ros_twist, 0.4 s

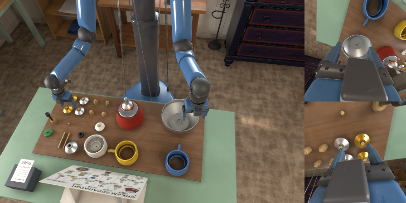R 458 -380 83, -1 1 -100, 0 -100 -1, 70. L 541 360 290, 0 0 -100, 24 -97 0, 83. Base. Camera 1066 293 1197, -53 -13 -84, -18 98 -4

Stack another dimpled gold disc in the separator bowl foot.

right_twist: {linear: {x: 0.001, y: -0.051, z: -0.026}, angular: {x: 0.00, y: 0.00, z: 0.00}}
right_gripper: {position: 0.070}
left_twist: {linear: {x: 0.000, y: 0.000, z: 0.000}, angular: {x: 0.00, y: 0.00, z: 0.00}}
left_gripper: {position: 0.083}
cmd_vel: {linear: {x: 0.000, y: 0.000}, angular: {z: 0.000}}
